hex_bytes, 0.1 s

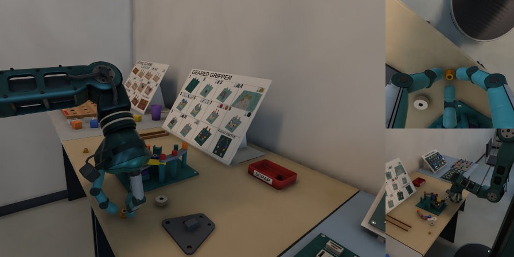R -117 293 380, -1 100 0, -71 0 70, 23, tips 0 -20 152, 17 10 152, -17 10 152. Base. Camera 318, 2 31 95, 100 -7 0

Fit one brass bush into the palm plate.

80280081B800800800D68800800800800800800800800800800800800
